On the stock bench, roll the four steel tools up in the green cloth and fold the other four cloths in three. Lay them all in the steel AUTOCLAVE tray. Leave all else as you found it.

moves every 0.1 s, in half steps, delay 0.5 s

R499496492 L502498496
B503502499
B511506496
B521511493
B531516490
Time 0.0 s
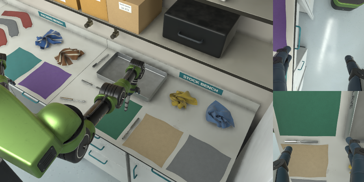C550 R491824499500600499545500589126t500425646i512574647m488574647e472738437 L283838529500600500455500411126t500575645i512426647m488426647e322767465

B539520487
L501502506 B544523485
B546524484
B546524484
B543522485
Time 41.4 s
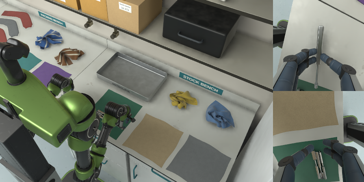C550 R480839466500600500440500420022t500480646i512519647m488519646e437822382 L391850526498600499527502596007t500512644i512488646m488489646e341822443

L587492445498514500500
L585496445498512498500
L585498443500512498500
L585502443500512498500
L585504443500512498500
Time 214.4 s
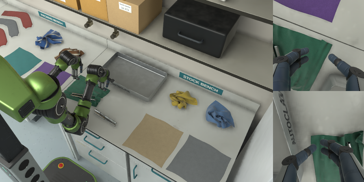C550 R445847543500600501447500415008t500487646i512512647m488512647e413819447 L395847571501600500529499596047t500533645i512469647m488469647e330820496

R479492436 L490496425
R482496446 L491498437500498500500
R483496455 L493498448
R489498469 L494498464500498500500
L498498480498498500500
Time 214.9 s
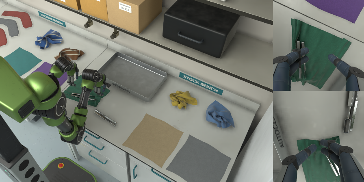C550 R441842528500600501447501415008t500487646i512512647m488512647e410822437 L393843553501600501525499597046t500532645i512469647m488469647e325822489

hold
hold
hold
L498500498
R496498498500500498500t500496500i500504500m500503500 L496500498t500496500i500504500m500504500
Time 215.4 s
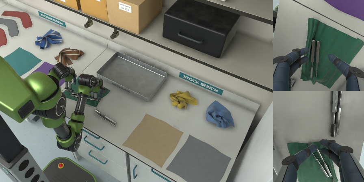C550 R437841517500600500447500415008t500487646i512512647m488512647e408823427 L391842541500600501523499597046t500532645i512469647m488469647e319823484

R488500497t500489500i500511500m500511500 L484500498500502500500t500495500i500505500m500505500
R478504496 L470500499500504500500t500495500i500505500m500505500
R469510495 L452502501500508500500t500495500i500505500m500505500
R463514494 L440506500502510500500t500498500i500501500m500501500
R459520492 L429510497502512500500t500494498i500504499m500504499
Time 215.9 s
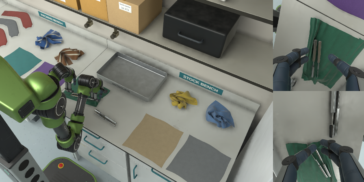C550 R437841517500600500447500415009t500487646i512512647m488512647e408823427 L391842540500600500523500597046t500532645i512469647m488469647e320823484

R457524492 L423516496502514500500t500498500i500501500m500501500
R461530494 L427524491500514500500t500494498i500505499m500505499
R467534495 L436532488500514500500t500500501i500501500m500501500
R476534496 L450536487500512500500t500502501
R483530496 L463534488500512500500i500499501m500499501
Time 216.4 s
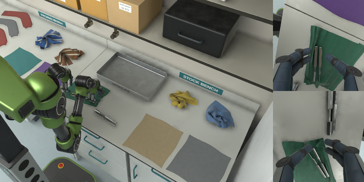C550 R432843516501600500447500415030t500476646i512523647m488523647e407823424 L383843540500600500528500596032t500525645i512475646m488475646e313824480

R489522495 L477524490
hold
hold
hold
hold
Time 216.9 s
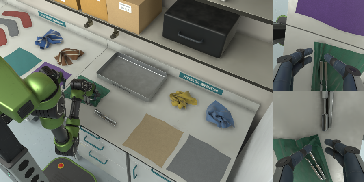C550 R426849516501600500447500415030t500476646i512523647m488523647e406824421 L371848539500600500535500594028t500523645i512478646m488478646e303823472

R507492489500502500500 L512496497500498500500t500504500i500496500m500496500
R514484480500504500500 L526492495500496500500
R525476467500508502500 L544490496500492500500
R532476459500508502500 L558488496500490500500
R543480449500510502500 L570490495500488500500
R550484443500510500500 L580492496500488500500
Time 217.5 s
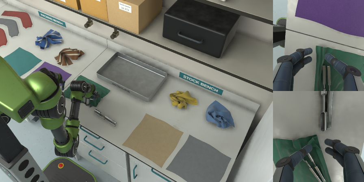C550 R425851515501600500447500415030t500476646i512523647m488523647e406823419 L369851538500600500538500592030t500524646i512477647m488477647e300822469

R556490438500512500500 L586500495500488500500
R558496436500512500500 L586506495500488498500
R556500442500510498500 L580514496500490498500
R551502447500508498500 L570518495500490498500
R544502455500506498500 L558522496500492500500
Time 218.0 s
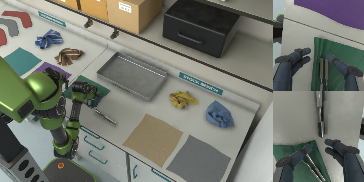C550 R431847508500600500442500418030t500476646i512523647m488523647e404823415 L379849538500600500533500595038t500528646i512473647m488473647e308823476

R534502462500506500500 L546520497
R524500475 L530514497500496500500
hold
hold
hold
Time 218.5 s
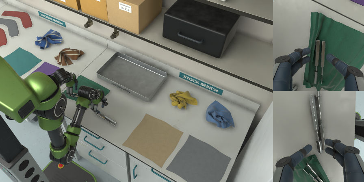C550 R441847498500600500437500422030t500476646i512523647m488523647e401823410 L394851537500600500526500597038t500528646i512473647m488473647e317823482

R498500498
hold
L498500500
L498506500
L498514500
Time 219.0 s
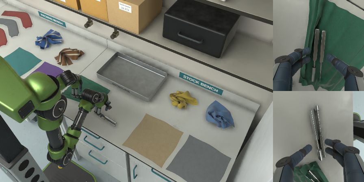C550 R446847493499600500435500424030t500476646i512523647m488523647e399822408 L400854537500600500523500597038t500528646i512473647m488473647e322823484

L498520498
L498522498
L498522500
L500520500502502498500
L500514500
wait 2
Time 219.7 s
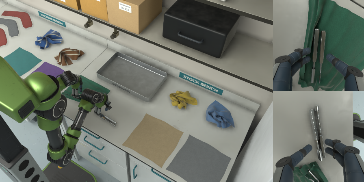C550 R446847493499600500435500424030t500476646i512523647m488523647e399822408 L400856537500600500523500597038t500528646i512473647m488473647e321823484

L498500498
hold
hold
hold
hold
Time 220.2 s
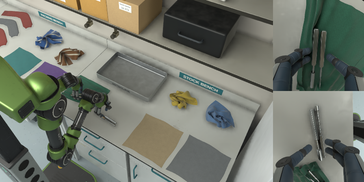C550 R446847493499600500435500424030t500476646i512523647m488523647e399822408 L400859537500600500524500597038t500528646i512473647m488473647e320823483

Lt500495500i500504500m500505500
Li500505500
Lt500495500i500505500m500505500
Lt500495500i500505500m500505500
Lt500495500i500505500m500505500
Lt500495500i500505500m500505500
Lt500499500i500506500m500506500
Lm500501500
Lt500500499i500507499
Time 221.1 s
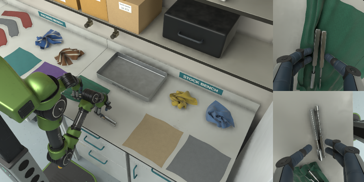C550 R446847493499600500435500424030t500476646i512523647m488523647e399822408 L400859537501600500524500597029t500523646i512477647m488477647e320823483

Li500507499
Lt500494498i500505498m500505498
Lt500485495i500510496m500511496
Lt500478491i500516493m500516494
Lt500477490i500517493m500517493
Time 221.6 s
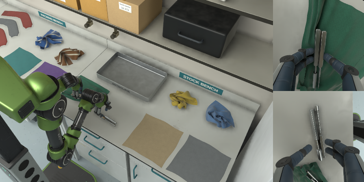C550 R446847493499600500435500424030t500476646i512523647m488523647e399822408 L400859537501600500524500597023t500521646i512481647m488482647e320823483

hold
hold
hold
hold
hold
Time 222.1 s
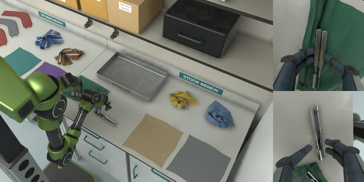C550 R446847493499600500435500424030t500476646i512523647m488523647e399822408 L400859537501600500524500597019t500520645i512483647m488483646e320823483

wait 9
L496492498
L494484499
L492476501500504500500
L492474505500510500500
L491476509500516500500
L491478511500520500500
L489484511500522500500
L491490511500524500500
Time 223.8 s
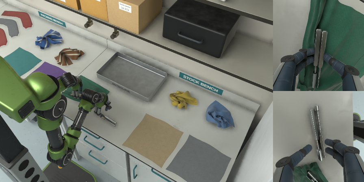C550 R446847493499600500435500424030t500476646i512523647m488523647e399822408 L400858537501600500524500597019t500519645i512483647m488483646e320823483

L491496511500524500500
L493500511500524500500
L493504509500524500500
L495506507500524500500
L494506505
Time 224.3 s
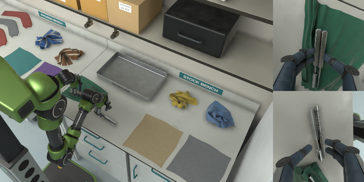C550 R446847493499600500435500424030t500476646i512523647m488523647e399822408 L398854539500600500535500594019t500519645i512483647m488483646e319823483

hold
hold
hold
hold
hold
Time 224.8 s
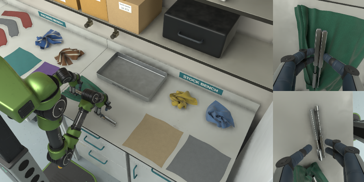C550 R446847493499600500435500424030t500476646i512523647m488523647e399822408 L397855541500600500551500586019t500519645i512483647m488483646e318823483

hold
L498498498
L498498498500502500500
hold
hold
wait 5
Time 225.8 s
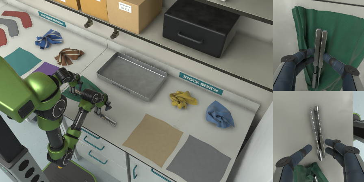C550 R446847493499600500435500424030t500476646i512523647m488523647e399822408 L397855541500600500553500585019t500519645i512483647m488483646e317823483

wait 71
R499496508t500503500i500496500m500497500
R498494520500502500500t500511500i500493500m500489500
R497490534500504500500
R495490547500506500500t500506500i500493500m500494500
R494488561500508500500t500502499i500497499m500498499
R493490571500510500500t500506498i500494498m500495498
R493490585500512498500t500503499i500497499m500498499
R490492596500512498500t500506498i500495499m500495499
R485496604500514500500t500508497i500493498m500493498
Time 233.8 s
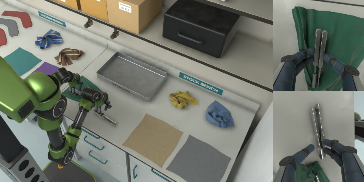C550 R446847496499600500435500424016t500484646i512518647m488516647e401823410 L397855541500600500553500585019t500519645i512483647m488483646e317823483

R479500609502514500500t500497501i500501501m500501501
R477512605502516500500
R474522597502516500500 Lt500479491
R476534583500516500500
R479542567500514500500
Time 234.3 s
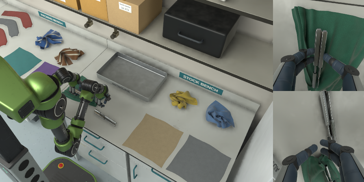C550 R445845510500600500430500429005t500490644i512512646m488511646e407823423 L397855541500600500553500585019t500519645i512483647m488483646e317823483

R485550546502512500500
R491552527502508500500
R493546511
R496538502
R498524498500502500500
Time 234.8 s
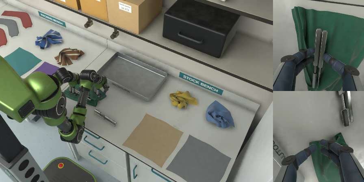C550 R441849532500600499422499437008t500487645i512512647m488511646e410821442 L397855541500600500553500585019t500519645i512483647m488483646e317823482

hold
hold
hold
hold
hold
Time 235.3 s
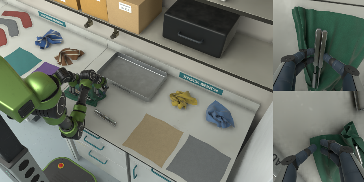C550 R439857537500600500419500441008t500487645i512512647m488511647e410821444 L397855541500600500553500585019t500519645i512483647m488483646e317823482

R500500498
R500502498
R500504498
hold
R498504498
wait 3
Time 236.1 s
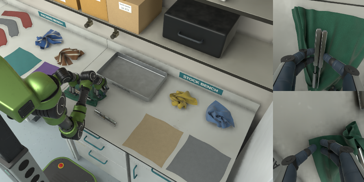C550 R439859537500600500419500442008t500487645i512512647m488511647e410821444 L397855541500600500553500585019t500519645i512483647m488483646e317823482

Rm500501500
L498498500
L490496505
L483494508
Rt500500501 L475492513
L473492515502498500500
L472492517
R500504498 L472492517
L470492517
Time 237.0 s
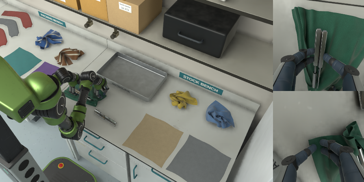C550 R439860537500600500419500442008t500487645i512512646m488512646e410821444 L397855542500600500553500585019t500519645i512483647m488483646e317823482

L470490517
L472492517
L475492515
Rt500499500
hold
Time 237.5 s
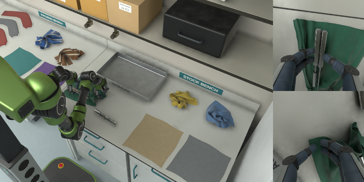C550 R439859537500600500419500442008t500487646i512512647m488512646e410821444 L392854545500600500552500585019t500519645i512483647m488483646e315823482

Rt500498500
hold
hold
hold
Rt500499501
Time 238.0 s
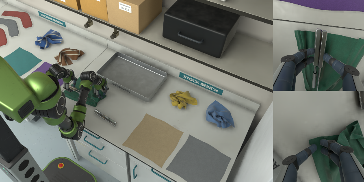C550 R439859537500600500419500442007t500488646i512512647m488512646e410821444 L386853548500600500552500585019t500519645i512483647m488483646e314823481

hold
hold
hold
hold
Rt500498501
hold
hold
hold
hold
hold
Ri500501501
hold
hold
Rt500498501
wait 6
Ri500502500
Rt500497500
hold
hold
Rt500498501
Rt500502499i500499499m500498499
Rt500507497i500495498m500494498
Rt500512495i500491497m500491497
hold
Rt500506498
Rt500502500i500498500 L498498498
Rt500499501i500500501m500500501
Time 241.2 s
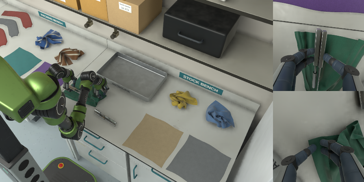C550 R439860537500600500419500442007t500487645i512512646m488511646e410821444 L386853548500600501552500585019t500519645i512483647m488483646e314823481

Rt500498502i500501501m500501501
Rt500497502i500502501
Rm500501501
Rt500498501
Rm500502501
Rt500498501i500502501
hold
Rt500498501
Rm500502501
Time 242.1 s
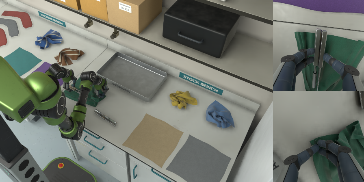C550 R439860537500600500419500442000t500492644i512507645m488506645e410821443 L386853548500600501552500585019t500519645i512483647m488483646e314823480

Rt500498501i500502501
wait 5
Rt500498501
hold
hold
hold
R504502502500496500500
R511500509500488500500
R520500516502480500500
R525500524502474500500
R525502528502472500500
R523502532500470500500
R522500534500470498500
R520500534500468498500
R518500534502470500500
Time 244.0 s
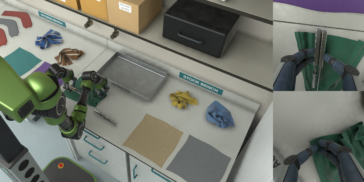C550 R441860539500600500424500435000t500491645i512508646m488508646e411820445 L386853548500600501552500585019t500519645i512483647m488483646e314824481

R515500533502472500500
R509500525502480500500
hold
R501500506500494500500
hold
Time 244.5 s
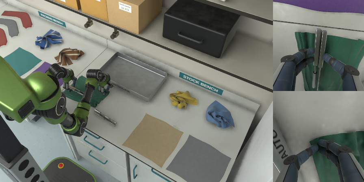C550 R446860546500600500439500421000t500491645i512508646m488508646e413819450 L386853548500600501552500585019t500519645i512483647m488483646e314824481

hold
hold
hold
hold
hold
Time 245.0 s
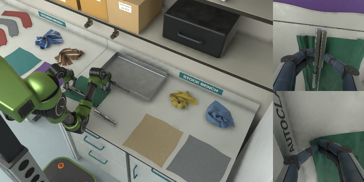C550 R447860550500600500447500415000t500491645i512508646m488508646e414818452 L386853548500600501552500585019t500519645i512483647m488483646e313824480

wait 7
R500498498m500501500 L504498496
Rt500494501i500506501m500506501 L508498495
R500494498t500487501i500513501m500513501 L511498493
Rt500485500i500515500m500516500 L513498491
R500492498t500486500i500513500m500513500 L515498488
R500488498t500493500i500507500m500507500 L517498488
R500476498 L519498488
R499464494 L519500488
R498450484 L519500488498500500500
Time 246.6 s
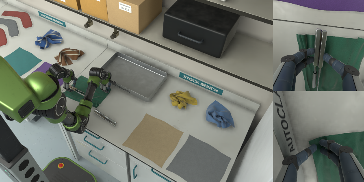C550 R447859550500600500447500415010t500486645i512513646m488513647e415818452 L387853548500600500552500585019t500519645i512483647m488483646e314823481

R499444470500502500500 L517500486
R499446448500504500500 L517500486
R498454426500506500500 L517500486
R496462406500508500500 L519500488
R495468392500508500500 L519500488
